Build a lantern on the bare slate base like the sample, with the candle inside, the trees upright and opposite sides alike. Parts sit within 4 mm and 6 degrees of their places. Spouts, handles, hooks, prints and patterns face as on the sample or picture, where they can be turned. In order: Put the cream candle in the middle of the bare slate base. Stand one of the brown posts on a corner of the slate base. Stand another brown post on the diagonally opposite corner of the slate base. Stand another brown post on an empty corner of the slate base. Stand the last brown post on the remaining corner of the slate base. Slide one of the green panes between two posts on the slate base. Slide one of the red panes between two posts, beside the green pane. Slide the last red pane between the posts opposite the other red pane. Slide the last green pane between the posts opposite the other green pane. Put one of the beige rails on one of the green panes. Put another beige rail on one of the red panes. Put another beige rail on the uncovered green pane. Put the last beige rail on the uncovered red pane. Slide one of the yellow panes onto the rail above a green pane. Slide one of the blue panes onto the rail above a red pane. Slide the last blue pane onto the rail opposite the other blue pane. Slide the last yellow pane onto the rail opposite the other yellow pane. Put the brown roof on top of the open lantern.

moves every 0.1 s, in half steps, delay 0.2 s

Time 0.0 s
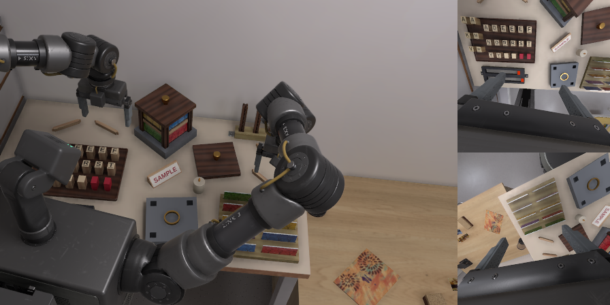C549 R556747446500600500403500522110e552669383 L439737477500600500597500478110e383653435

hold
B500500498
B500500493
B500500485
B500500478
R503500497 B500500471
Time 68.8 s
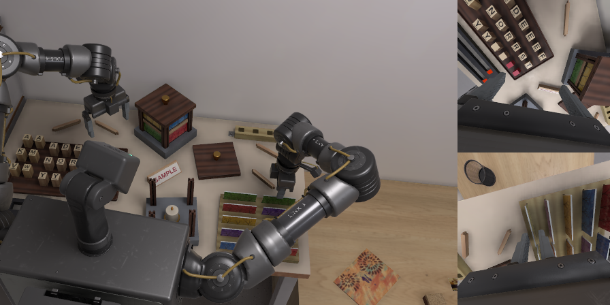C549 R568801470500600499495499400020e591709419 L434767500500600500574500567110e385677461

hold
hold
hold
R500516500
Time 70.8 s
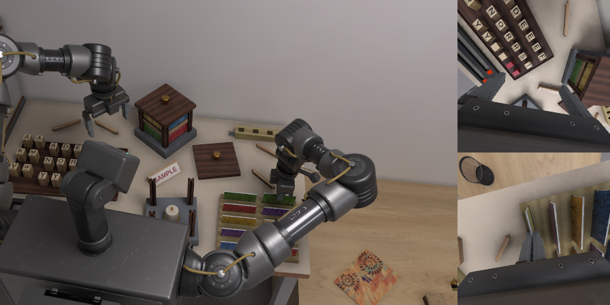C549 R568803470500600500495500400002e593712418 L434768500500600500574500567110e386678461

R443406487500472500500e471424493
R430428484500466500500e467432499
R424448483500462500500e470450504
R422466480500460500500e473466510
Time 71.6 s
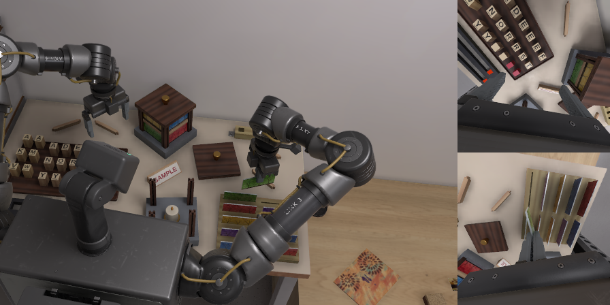C549 R544777465500600502537502407002e582692419 L434767500500600500574500567110e386677461

R418486481502460500500
R420486482502460500500
R422484482500460500500e452472522
R420484482500460500500e448470523
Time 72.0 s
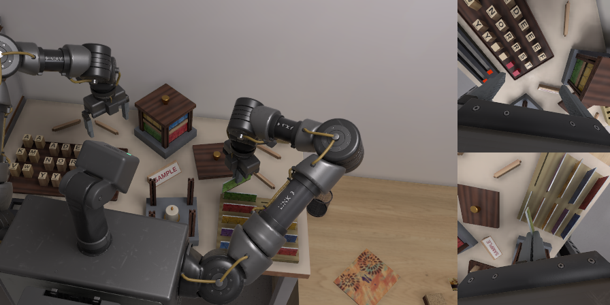C549 R527774461500600503562502422002e574687424 L434768500500600500574500567110e386677461

R420484482502460500500e446472521
R420484482502460500500
R420484482500460498500
R422484482500460498500
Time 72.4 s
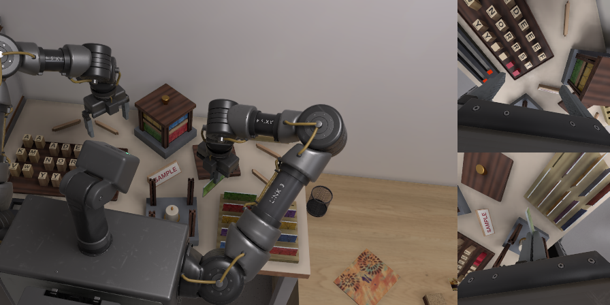C549 R511771457500600504582502443002e563681429 L434767500500600500574500567110e386678461

R422484482502460498500e443488526
R420484482502462500500e442490522
R421486480500462500500e437484516
R422484482500460498500
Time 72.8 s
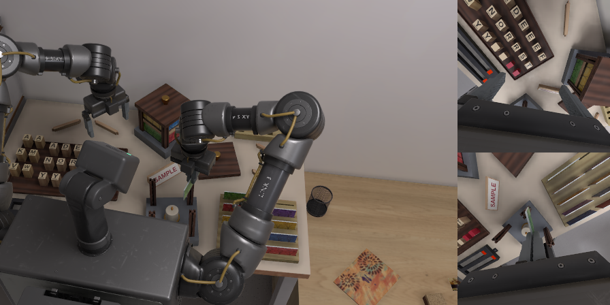C549 R494768453500600505595502469002e550678434 L434767500500600500574500567110e386677461

R424486483502460498500
R430498484502464498500
R440512486500470500500
R463526492500482500500
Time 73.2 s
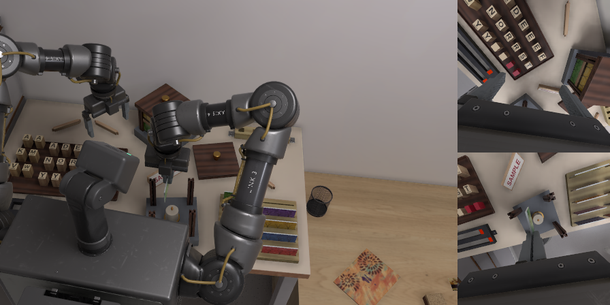C549 R478765449500600506600500497002e535674436 L434767500500600500574500567110e386677461

R481534496500492500500
R494524499
R500510498500498500500
hold
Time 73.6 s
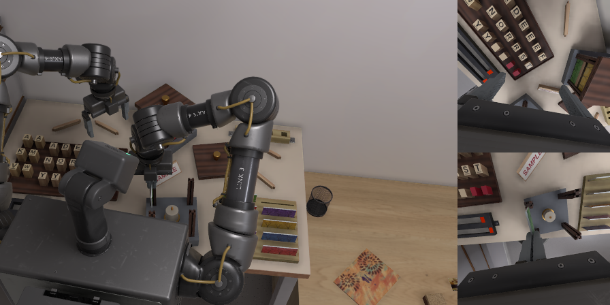C549 R471770447500600506600500508002e529677440 L434768500500600500574500567110e386678461

hold
hold
hold
hold
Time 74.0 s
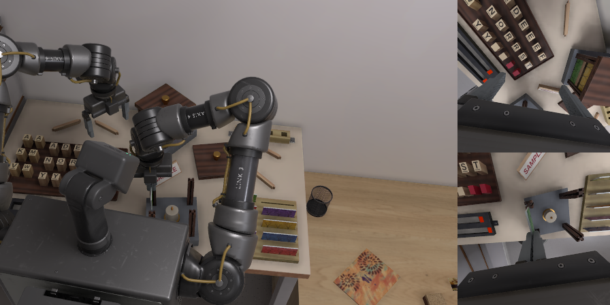C549 R471771447500600506600500509002e529677440 L434768500500600500574500567110e386678461

R502498500
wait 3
R500506498
R500510498
R501512496
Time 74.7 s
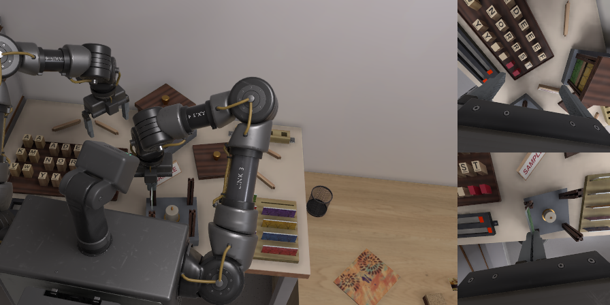C549 R471771447500600506600500509002e530678440 L434768500500600500574500567110e385678461

R501512496
R500516498498500500500
R500520502494500499500
R501530504492500500500
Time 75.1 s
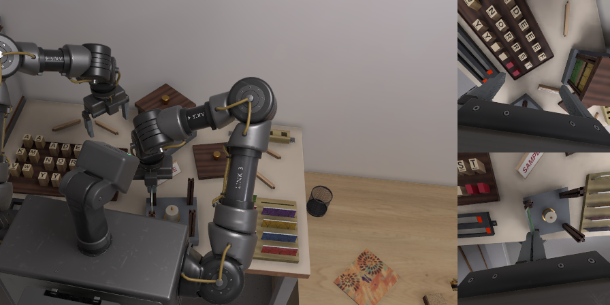C549 R471773447500600506600500509002e529679442 L434767500500600500574500567110e385678461

R501542504492500500500
R502552502e490532524
R500556500
R500558498
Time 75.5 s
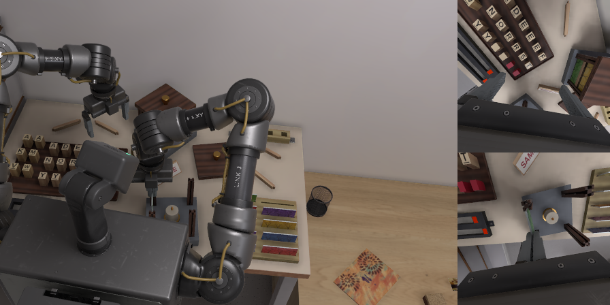C549 R472781447500600500600500509002e528686446 L434768500500600500574500567110e385677461

R500560498
R500564500
R500562500
R500548500
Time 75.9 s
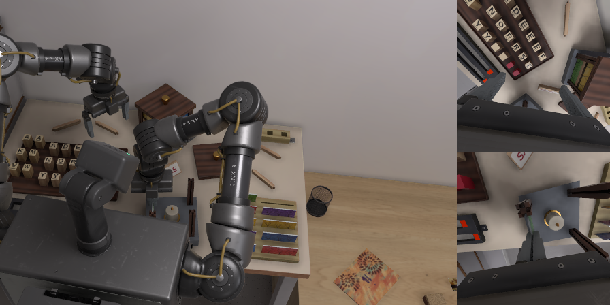C549 R472793447500600500600500509002e525695452 L434767499500600500574500567110e386677461

R500532498
R500514498
hold
hold
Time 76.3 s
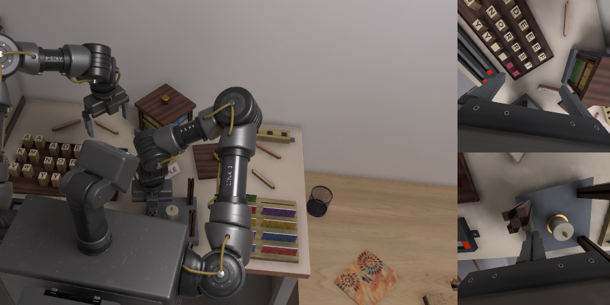C549 R471802447500600500600500509002e524701455 L434768500500600500574500567110e386677461

R500500500500500500518
hold
hold
hold
hold
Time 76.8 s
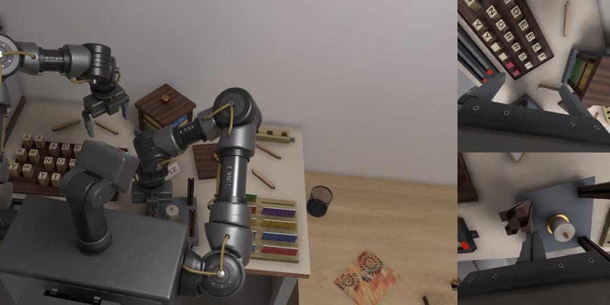C549 R471802447500600500600500509009e524701455 L434768500500600500574500567110e386677461

hold
R502490500
R502470500
R506442499500498500500e514450474
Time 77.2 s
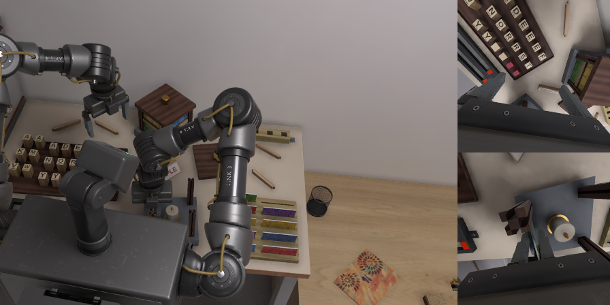C549 R472802447500600500600500509020e524700455 L434768500500600500574500567110e386677461

R511420498500496500500e525434463
R527412500500488500500e545432455
R551416501500478500500e566442452
R571438502500470500500e580458455
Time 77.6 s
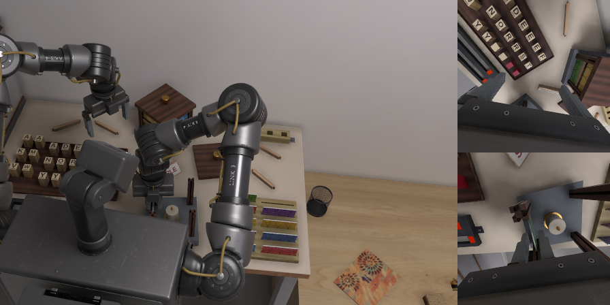C549 R473789447500600500599500511020e529689448 L434768500500600500574500567110e386678461

R584468501498464500500e585480462
R589490498498462500500e586498466
R591496496500462500500e589504463
R590496494500462500500e586504458
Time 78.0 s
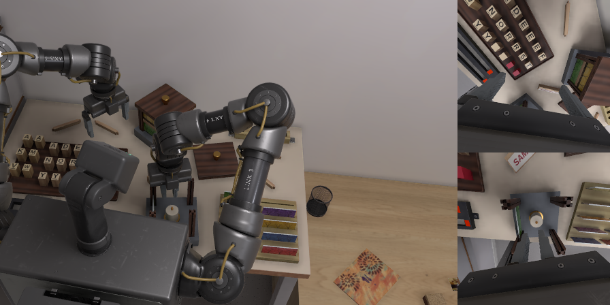C549 R488779448500600500594500533020e547683439 L434767499500600500574500567110e385678461

R589494489500460498500
R589494488500460498500
R589494486500462500500
R590496482498462500500
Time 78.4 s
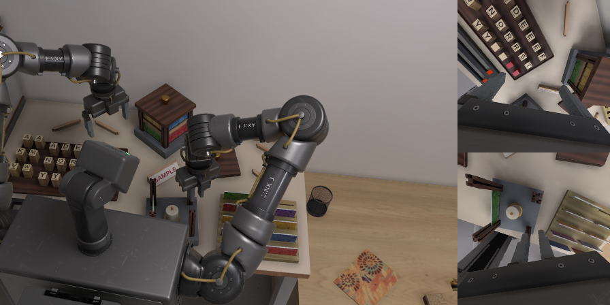C549 R507778446500600500581500558020e565685430 L434767500500600500574500567110e385678461

R589496477498460498500
R588494475500460498500e571516430
R588494473500462500500e569514421
R589494469500462500500e561508413
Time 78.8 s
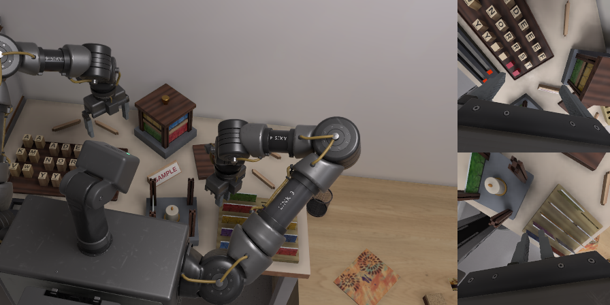C549 R525777442500600500562500578020e581689417 L434768500500600500574500567110e385678461

R588494465500460500500e557514411
R587494462500460498500e555526414
R587496460500460498500e549528413
R585506460498462498500e541528417
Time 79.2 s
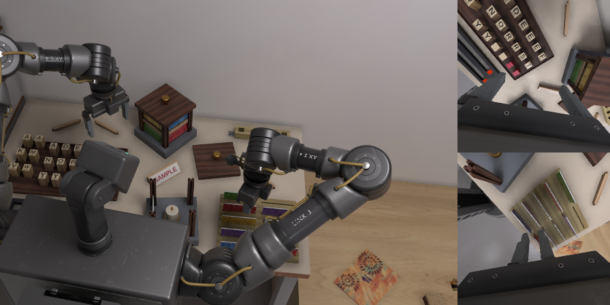C549 R544776436499600500539500592020e595693399 L434768500500600500574500567110e385678461

R581524461498464498500e544546426
R567548466500470498500e539564445
R548570478500480500500e531566472
R527582488498488500500
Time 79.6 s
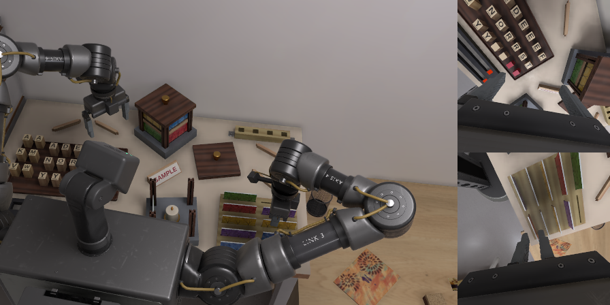C549 R561779428500600500513500599020e604703383 L434767499500600500574500567110e385678461

R512584494
R502576498500498498500
R500558500
R500536500
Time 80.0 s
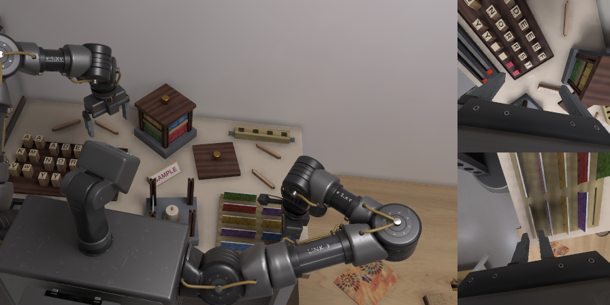C549 R566795425500600499505501600020e607713384 L434768500500600500574500567110e385677461

hold
hold
R500498500
hold
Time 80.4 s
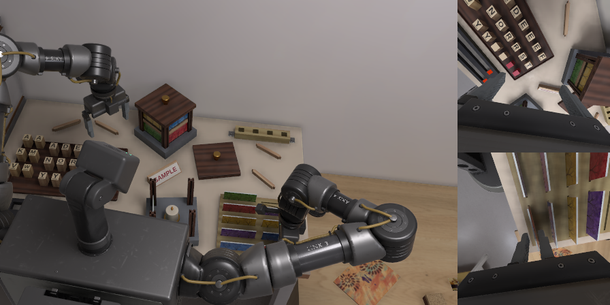C549 R566802425500600500505500600020e607715386 L434767500500600500574500567110e386677461

R500502500
R500516500
R500530500
R498536500
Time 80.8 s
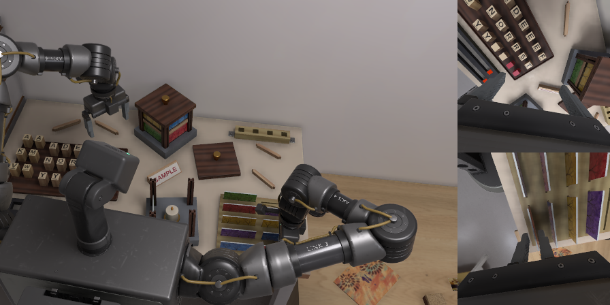C549 R566802425500600500505500600020e608716386 L434767500500600500574500567110e386677461

R498532502
R500518500
hold
hold
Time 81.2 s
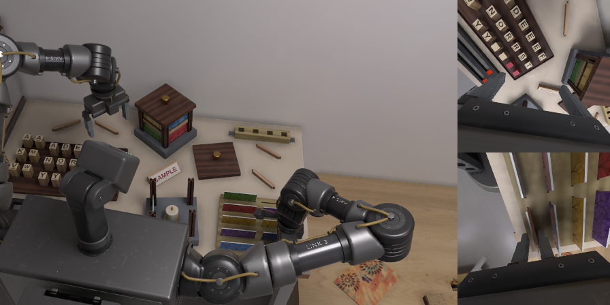C549 R566809426500600500505500600020e608719388 L434768500500600500574500567110e386677461

R500500500500500500480
hold
hold
hold
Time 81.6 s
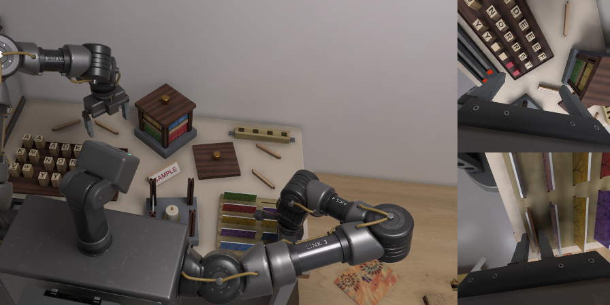C549 R566809426500600500505500600009e608719388 L434767499500600500574500567110e386677461

R498496500
R498480500
R500458500
R500434500
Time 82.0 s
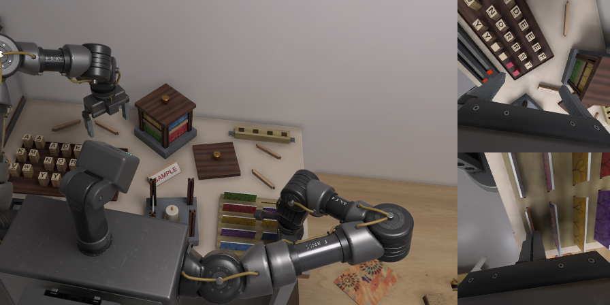C549 R566809426500600500505500600002e608718388 L434767500500600500574500567110e386677461

R498414500
R494402501e490450481
R487398505e484440490
R470402516500498500500e474430506
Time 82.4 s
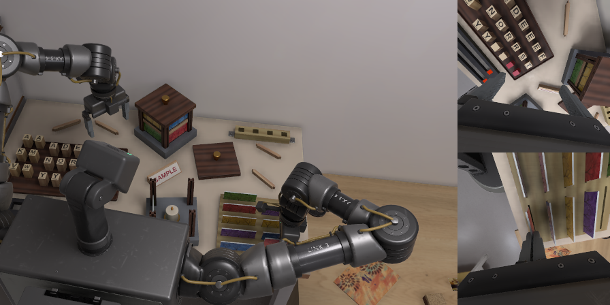C549 R566794426500600500505500600002e607711383 L434767500500600500574500567110e386677461

R451412524
R427438533500496502500
R410466537499494504500
R397482536499492504500e443438579
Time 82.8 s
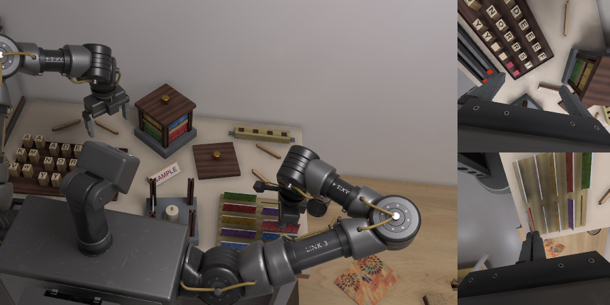C549 R559775429500600501504499600002e600697388 L434767499500600500574500567110e386678461

R394484531499494504500e437442578
R394484525499494504500e434450571
R393484519501494504500e432456564
R390484514501494504500e427458561
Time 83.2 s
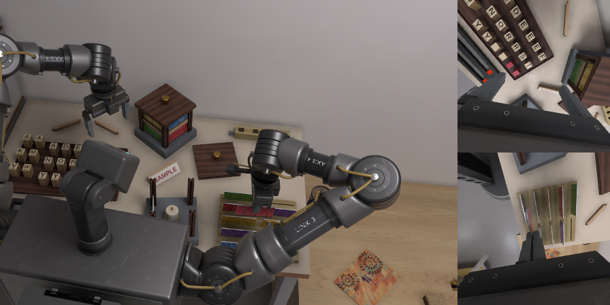C549 R538771436499600499500501600002e587685404 L434768500500600500574500567110e386677461

R390482508501494504500e425462559
R390484504499494504500e424466554
R389484499499494504500e419466547
R391484493501494504500e417468541
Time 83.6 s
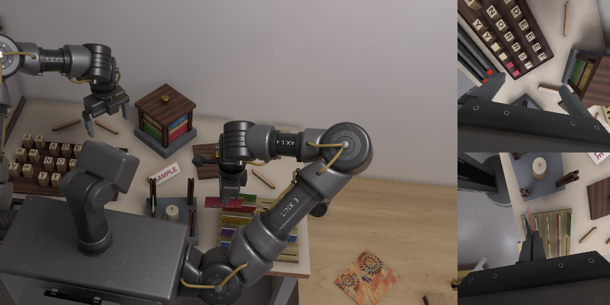C549 R516767438497600500495500600002e571676416 L434767500500600500574500567110e386677461

R396486489501494504500e418472535
R412498488
R433514489499498504500
R461530493
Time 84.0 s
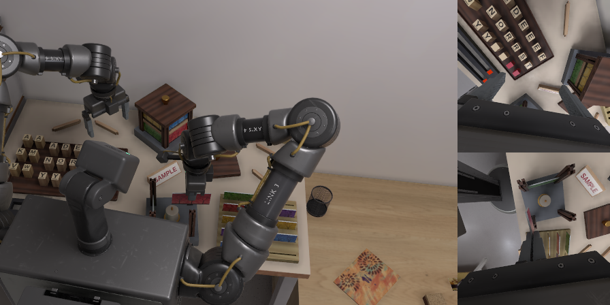C549 R494764436495600500491500600002e554670423 L434767500500600500574500567110e386678461

R484536498500498502500
R498524500
hold
hold
